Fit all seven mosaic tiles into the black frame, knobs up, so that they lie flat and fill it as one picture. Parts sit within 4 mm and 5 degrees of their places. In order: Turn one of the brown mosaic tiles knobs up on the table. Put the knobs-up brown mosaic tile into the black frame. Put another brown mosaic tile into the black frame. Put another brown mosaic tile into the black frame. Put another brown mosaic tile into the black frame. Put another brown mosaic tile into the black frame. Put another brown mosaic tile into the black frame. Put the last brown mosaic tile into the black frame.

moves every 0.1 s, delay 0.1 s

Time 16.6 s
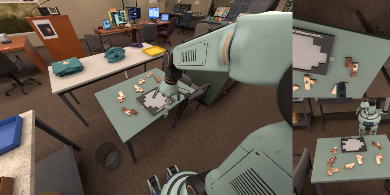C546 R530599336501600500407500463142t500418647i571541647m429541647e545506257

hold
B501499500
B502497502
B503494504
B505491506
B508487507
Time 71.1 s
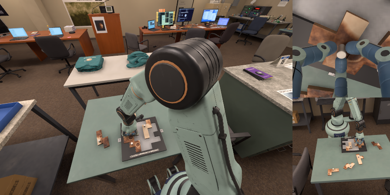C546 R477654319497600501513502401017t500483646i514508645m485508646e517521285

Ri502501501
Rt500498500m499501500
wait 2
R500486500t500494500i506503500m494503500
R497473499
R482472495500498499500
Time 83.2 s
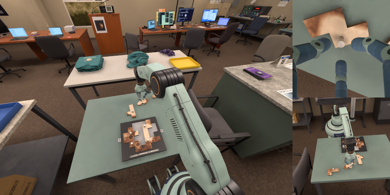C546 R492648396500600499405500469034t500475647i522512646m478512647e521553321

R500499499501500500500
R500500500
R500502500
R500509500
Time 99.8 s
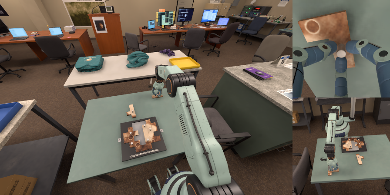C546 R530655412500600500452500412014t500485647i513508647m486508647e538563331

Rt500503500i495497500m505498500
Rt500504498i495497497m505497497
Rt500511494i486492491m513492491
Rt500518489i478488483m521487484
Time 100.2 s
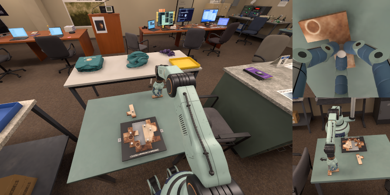C546 R530655412500600500452500412009t500488647i511506648m489507647e538563331

Rt500519489i477487483m523487484
R500499500t500518489m522487484
R500493500
R500485500i478488484
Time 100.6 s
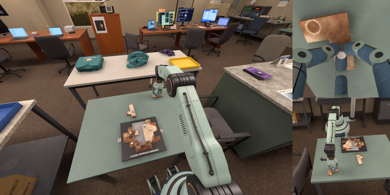C546 R530655412500600500452500412006t500490646i509505646m490506646e538563331

R500478500
R500475500
R500482500
hold
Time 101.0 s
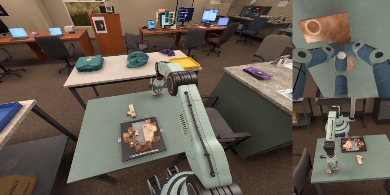C546 R530646412500600500452500412006t500490646i509505646m490506646e538560329

hold
hold
R495496490500513500500
R489491480499526500500
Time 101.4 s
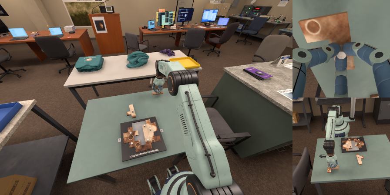C546 R530645412500600500450500413006t500490646i509505646m490506646e538559329

R486489475499532500500
R487492475500533500500
R486494474500534500500
R485496473499534500500
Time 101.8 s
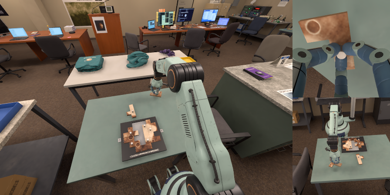C546 R524641401500600500416500446006t500490646i509505646m490506646e536548322

R485498473499534501500
R485499473499534501500
R486499473499533500500
R485499473499534500500
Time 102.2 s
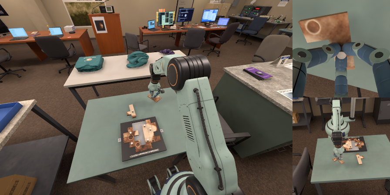C546 R517640390499600500400499494006t500490646i509505646m490506646e533539315

R486499474499534500500
R486500473499534500500
R486500473499534501500
R485500473499533501500
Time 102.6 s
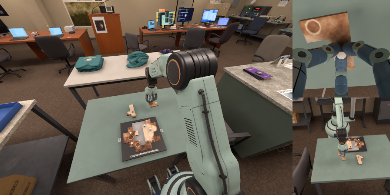C546 R512640379500600500407500538006t500490646i509505646m490506646e531532308

R485500473499534500500
R485499474499534500500
R486499474499534500500
R486500473499534500500
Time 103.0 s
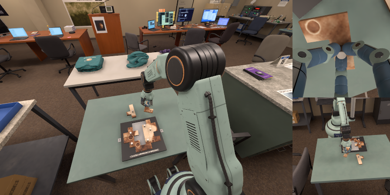C546 R504640366499600500443500582006t500490646i509505646m490506646e529527302

R485500473499533501500
R485499473499533501500
R486499473498534500500
R485500473499534500500
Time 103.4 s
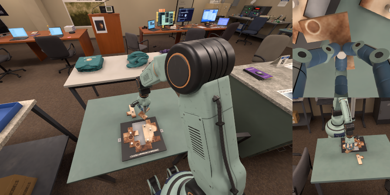C546 R499640356499600500483500599006t500490646i509505646m490506646e528523295

R485501473499534500500
R486502473499533500500
R487510476499525500500
R489519479499516500500
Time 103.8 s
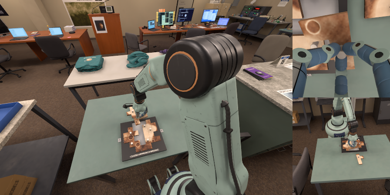C546 R492641343499600500537501593006t500490646i509505646m490506646e526520290

R493522487499507500500
R497520495
R500512499500500501500
hold
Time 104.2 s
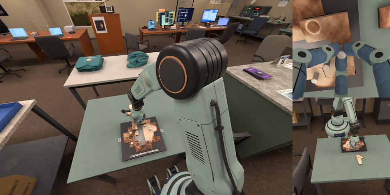C546 R489650339500600499546501589006t500490646i509505646m490506646e523522292

hold
hold
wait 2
R501501500
R501501500500500499500
